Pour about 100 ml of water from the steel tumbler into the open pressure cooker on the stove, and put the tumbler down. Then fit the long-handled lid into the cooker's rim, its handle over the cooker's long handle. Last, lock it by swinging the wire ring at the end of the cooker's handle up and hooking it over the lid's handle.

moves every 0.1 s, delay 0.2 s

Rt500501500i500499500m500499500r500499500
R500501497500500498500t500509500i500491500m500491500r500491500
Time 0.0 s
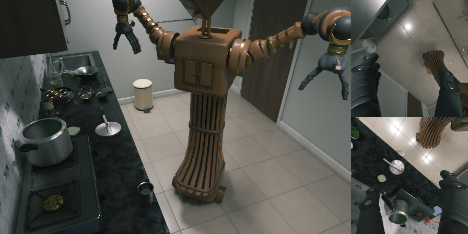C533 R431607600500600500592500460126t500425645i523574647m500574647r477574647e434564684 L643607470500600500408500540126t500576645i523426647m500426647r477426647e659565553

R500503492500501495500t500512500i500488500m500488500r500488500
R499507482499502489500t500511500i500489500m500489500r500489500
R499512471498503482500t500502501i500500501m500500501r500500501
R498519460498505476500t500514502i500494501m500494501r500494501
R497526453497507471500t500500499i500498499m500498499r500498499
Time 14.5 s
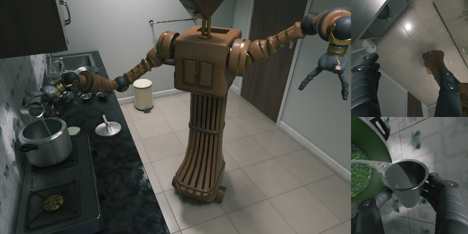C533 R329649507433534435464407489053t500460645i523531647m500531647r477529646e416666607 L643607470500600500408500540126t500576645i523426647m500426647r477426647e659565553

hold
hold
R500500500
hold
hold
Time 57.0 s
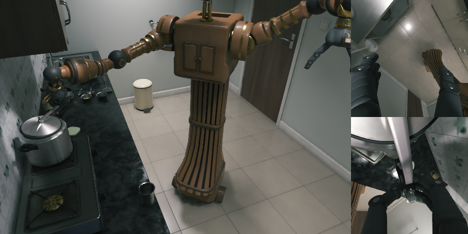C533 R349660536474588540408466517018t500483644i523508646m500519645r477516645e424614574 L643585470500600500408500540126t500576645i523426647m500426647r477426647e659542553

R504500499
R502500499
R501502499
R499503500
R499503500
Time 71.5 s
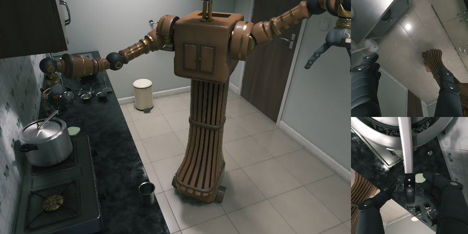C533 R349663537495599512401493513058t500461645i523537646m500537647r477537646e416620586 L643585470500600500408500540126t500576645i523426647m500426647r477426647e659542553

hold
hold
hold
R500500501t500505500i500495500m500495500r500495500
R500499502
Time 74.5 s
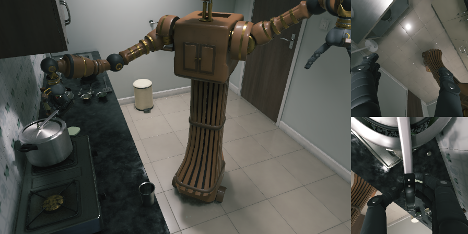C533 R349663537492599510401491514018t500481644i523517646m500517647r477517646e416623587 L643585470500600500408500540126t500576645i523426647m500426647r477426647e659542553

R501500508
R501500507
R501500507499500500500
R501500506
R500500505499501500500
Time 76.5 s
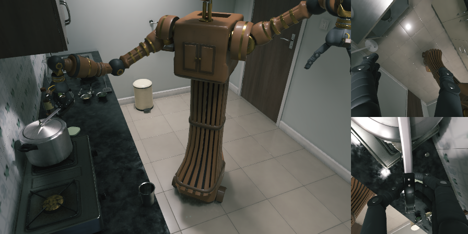C533 R350664542487599502402487515018t500481644i523517646m500517647r477516646e415634598 L643585470500600500408500540126t500576645i523426647m500426647r477426647e659542553

R501492502497500502500
R501493502
hold
hold
hold
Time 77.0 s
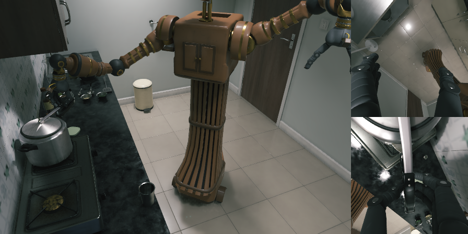C533 R350662542485599498402485515019t500481644i523517646m500517647r477516646e414636601 L643585470500600500408500540126t500576645i523426647m500426647r477426647e659542553

R501492501498500501500
R501491501
R501490502498500501500
R501491501
R501489501
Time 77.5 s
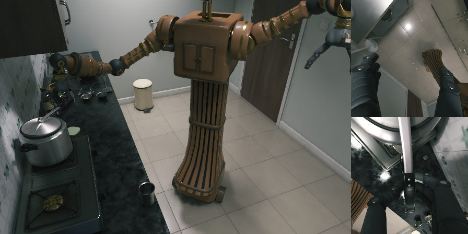C533 R350662542485599497402485515019t500481644i523517646m500517647r477516646e414636601 L643585470500600500408500540126t500576645i523426647m500426647r477426647e659542553

hold
R501492502
hold
hold
R501493502500501500500
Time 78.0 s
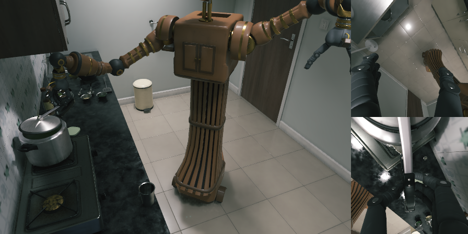C533 R350661542485599496402485515019t500481644i523517646m500517647r477517646e414635601 L643585470500600500408500540126t500576645i523426647m500426647r477426647e659542553

R501494502
R501496502501500499500
R501497502503500498500
R501497502503500498500
R501496502503500498500
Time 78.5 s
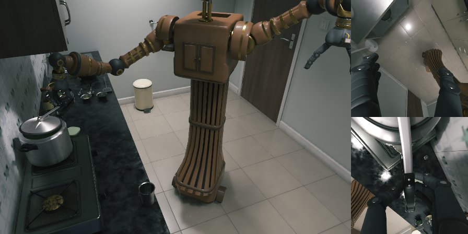C533 R350661542486599498402487515019t500481644i523517646m500517647r477517646e414635601 L643585470500600500408500540126t500576645i523426647m500426647r477426647e659542553

R501496502
R501495502501501500500
R501496502501500500500t500530485i500482493r500482493
R501496502501500500500
R501496501501500500500
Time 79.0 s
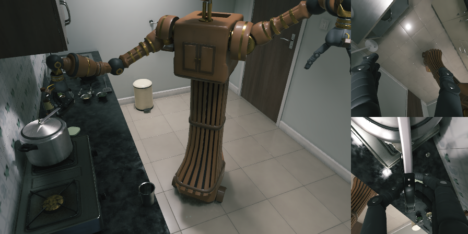C533 R350663542489599502402489515019t500481644i523517646m500517647r477517646e414633597 L643585470500600500408500540126t500576645i523426647m500426647r477426647e659542553

R501496501501500500500
R501496501501500500500
R501497501
R501498501501500500500
hold
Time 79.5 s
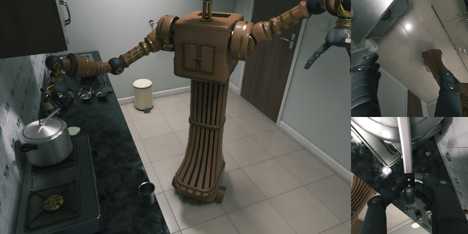C533 R350663542490599505402490515019t500480644i523517646m500517647r477516646e415631596 L643585470500600500408500540126t500576645i523426647m500426647r477426647e659542553

hold
R501498500500501500500
R502497500
hold
R501498500
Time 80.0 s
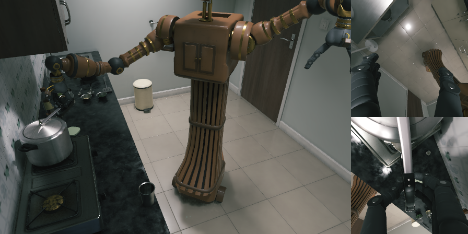C533 R350663542490599506402490515019t500480644i523517646m500517647r477516646e415631595 L643585470500600500408500540126t500576645i523426647m500426647r477426647e659542553

hold
hold
R501496500
hold
hold
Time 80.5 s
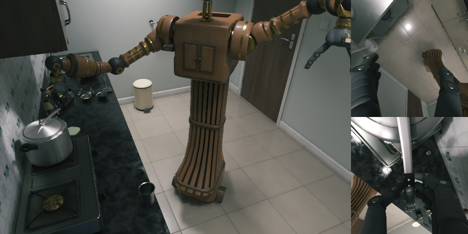C533 R350663542490599506402490515019t500480644i523517646m500517647r477516646e415631595 L643585470500600500408500540126t500576645i523426647m500426647r477426647e659542553

hold
hold
hold
hold
hold
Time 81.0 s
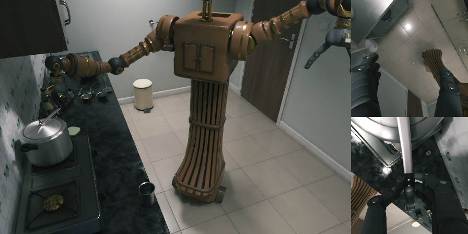C533 R350663542490599506402490515019t500480644i523517646m500517647r477516646e415631594 L643585470500600500408500540126t500576645i523426647m500426647r477426647e659542553

Rt500529486i500484493m500482493r500483493
R501499501t500515494i500492497m500491497r500492497
Rt500499500i500500501m500501500r500501500
Rt500498500i500502500m500502500r500502500
R501499500t500497500i500503500m500503500r500503500
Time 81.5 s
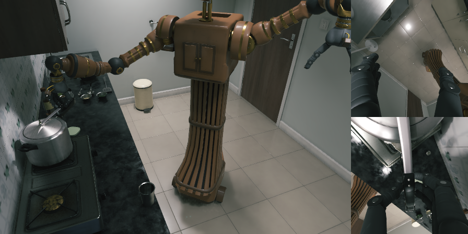C533 R350663542490599506402489515019t500480644i523517646m500517647r477517646e415631595 L643585470500600500408500540126t500576645i523426647m500426647r477426647e659542553

Rt500497500i500504500m500503500r500503500
Rt500491500i500509500m500510500r500509500
Rt500484500i500516500m500517499r500517500
Rt500486500
Ri500510500
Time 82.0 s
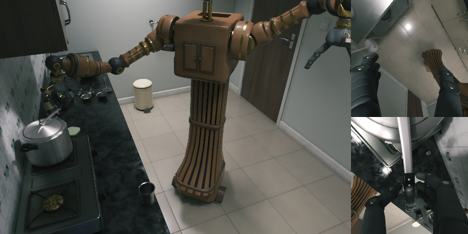C533 R350663542490599506402489515033t500473645i523524647m500524647r477523647e415631594 L643585470500600500408500540126t500576645i523426647m500426647r477426647e659542553

hold
Rr500502500
hold
hold
hold
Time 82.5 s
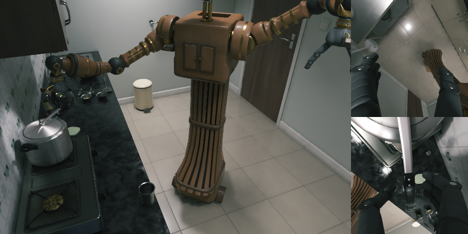C533 R350663542490599506402489515057t500462645i523536647m500537646r477536647e415631594 L643585470500600500408500540126t500576645i523426647m500426647r477426647e659542553

hold
R500498499500500502500
R500495498500500504500
R500490496499499507500
R499484493499499509500
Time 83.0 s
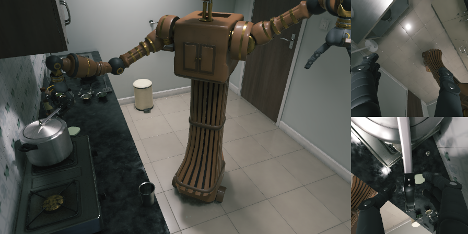C533 R350663541488599506402487515057t500462645i523536647m500537646r477537647e415631594 L643585470500600500408500540126t500576645i523426647m500426647r477426647e659542553

R496483486499499511500
R492485479499499512500
R488489473499498511500
R486492470499498509500
R485494469499499509500
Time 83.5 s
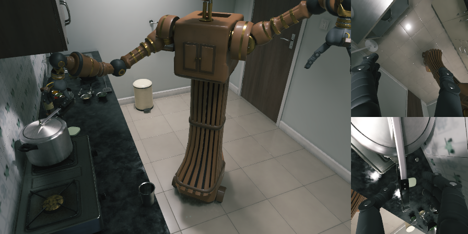C533 R347655534470595503406470514058t500462645i523536647m500537646r477537647e418632591 L643585470500600500408500540126t500576645i523426647m500426647r477426647e659542553

R484494469498499509500
R486496471498499509500
R488499475499499508500
R493506483
R498511491499500502500
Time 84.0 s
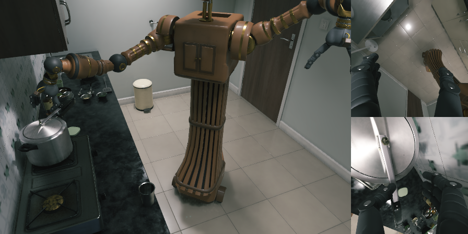C533 R339652517455589501411456513058t500462645i523536647m500537646r477537647e422620578 L643585470500600500408500540126t500576645i523426647m500426647r477426647e659542553

R500513497
R501511500
R501515500
R501517500t500496501
R499518500t500493502
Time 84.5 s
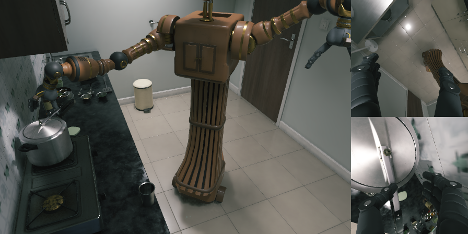C533 R339655513453588499413453513054t500466644i523536647m500537646r477537647e424617575 L644585471500600500408500540126t500576645i523426647m500426647r477426647e659542553

R497517500t500490503
R497517500t500487503
R496516500t500485504
Rt500483504
Rt500481504
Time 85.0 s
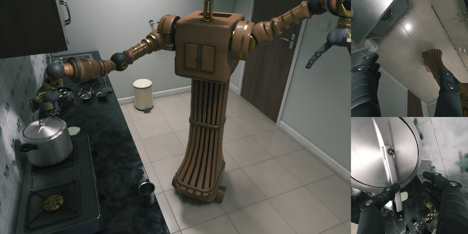C533 R340657513453588498412454513049t500471643i523536647m500537646r477537647e424618575 L645585471500600500408500540126t500576645i523426647m500426647r477426647e659542553

Rt500480503
R497513500t500478503
R497508501t500477502
R498498504t500476502
R501490509t500477501
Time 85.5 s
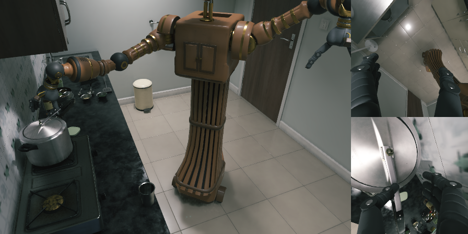C533 R339656513453588498412453513052t500467644i523536647m500537646r477537647e424618576 L644585471500600500408500540126t500576645i523426647m500426647r477426647e659543553

R507491518501500501500t500481500
R512493525501500502500t500502499
R514498529501500502500t500513499
R515500534t500515499
R517503540500500501500t500511499
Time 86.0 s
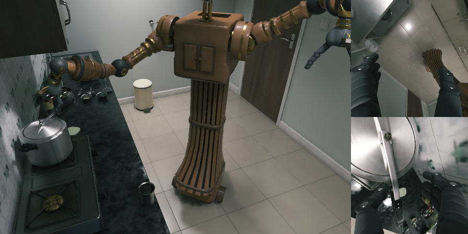C533 R342652521451587500413452512071t500448646i523536647m500537646r477537647e423629581 L643585470500600500408500540126t500576645i523426647m500426647r477426647e659542553

R516505543501500502500
R514505544
R511504544
R510504543500501500500
R509504543500501501500
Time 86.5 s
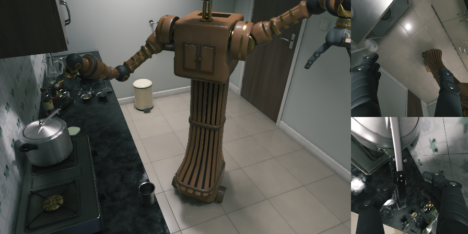C533 R350654543448586500415449512059t500461645i523536647m500537646r477537647e420646604 L643585470500600500408500540126t500576645i523426647m500426647r477426647e659542553

R509504543
R506506540501500500500
R503508535
R499509524
R494509512
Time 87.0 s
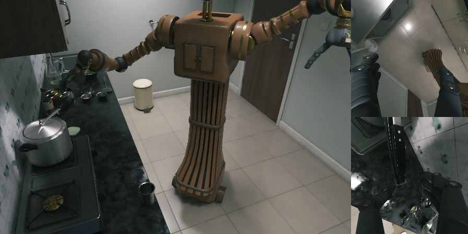C533 R354657566446584501416447512058t500461645i523536647m500537646r477537647e412645636 L643585470500600500408500540126t500576645i523426647m500426647r477426647e659542553

R493507502
R495503496
R498500495
R499498497
R500497498
